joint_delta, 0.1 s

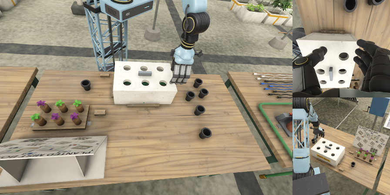R joints 14 37 -3 106 0 36 29, 683 -197 196, 2 -4 -100, 69 -72 4, 86, tips 0 -56 176, 30 53 178, 0 54 178, -30 54 178. Torso joints 581. Camera 859 -771 716, -30 51 -81, 77 63 12

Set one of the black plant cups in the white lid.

R464549501424508527532501t500499500i500501500m500501500r500500500
